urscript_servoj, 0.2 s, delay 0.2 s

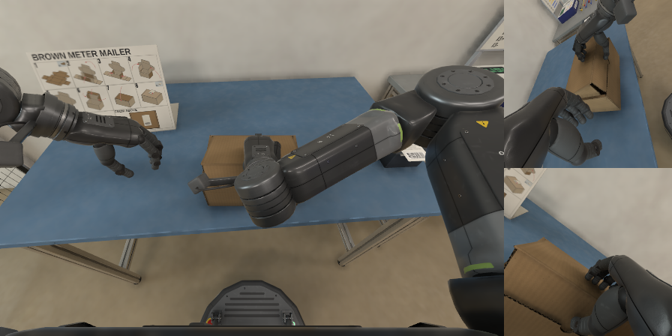R joints 97 16 -101 133 35 -106 114, 393 -2 1019, 37 0 -93, 93 0 37, 63, tips 15 9 125, 21 87 126, 4 87 125, -13 83 121, -27 84 109. L joints 114 81 -97 128 110 -63 -13, 339 236 1073, 0 0 -100, -50 87 0, 35, tips 15 -22 124, 21 -72 125, 3 -72 125, -12 -73 121, -27 -74 109. Torso joints 311. Base. Head 0 50. Camera 81 2 1396, 62 0 -78, 0 -100 0
servoj([1.6990, 0.2745, -1.7680, 2.3126, 0.6033, -1.8529, 1.9902]) # right
rq_move(87) # right
set_thumb([0.015, 0.009, 0.125]) # right
set_index([0.021, 0.087, 0.126]) # right
set_middle([0.004, 0.087, 0.125]) # right
set_ring([-0.013, 0.083, 0.121]) # right
set_little([-0.027, 0.084, 0.109]) # right
servoj([1.9861, 1.4060, -1.7005, 2.2390, 1.9138, -1.0948, -0.2280]) # left
rq_move(162) # left
set_thumb([0.015, -0.022, 0.124]) # left
set_index([0.021, -0.072, 0.125]) # left
set_middle([0.003, -0.072, 0.125]) # left
set_ring([-0.012, -0.073, 0.121]) # left
set_little([-0.027, -0.074, 0.109]) # left
set_torso([0.311])
set_base([0.000, 0.000, 0.0000])
set_head([0.0009, 0.8712])

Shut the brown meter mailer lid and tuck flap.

servoj([1.7291, 0.2768, -1.7016, 2.3084, 0.8806, -1.7747, 2.0058]) # right
rq_move(73) # right
set_thumb([0.015, 0.005, 0.125]) # right
set_index([0.021, 0.088, 0.126]) # right
set_middle([0.004, 0.090, 0.125]) # right
set_ring([-0.013, 0.086, 0.121]) # right
set_little([-0.027, 0.086, 0.109]) # right
servoj([1.9881, 1.4052, -1.6989, 2.2389, 1.9151, -1.0969, -0.2265]) # left
set_thumb([0.015, -0.021, 0.124]) # left
set_middle([0.004, -0.072, 0.125]) # left
set_torso([0.310])
set_base([0.000, 0.000, 0.0003])
